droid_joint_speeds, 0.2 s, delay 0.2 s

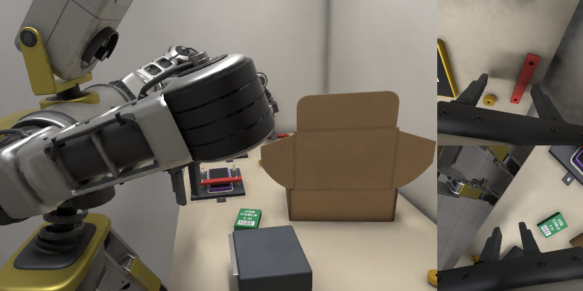R joints 108 18 -91 130 -74 83 -31, 240 -20 112, 0 0 -100, 62 79 0, 32. L joints -57 119 25 63 126 -54 -18, 497 556 29, 24 -1 -97, 4 100 0, 78. Torso joints 361. Base. Camera 333 -579 423, -4 94 -35, 100 1 -9

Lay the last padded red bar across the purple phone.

[0.00, 0.00, 0.00, 0.00, 0.00, 0.00, 0.00, 0.71, -0.03, 0.01, 0.02, -0.04, 0.02, -0.01, -0.02, 0.29, 0.000, 0.000, 0.000, 0.00]
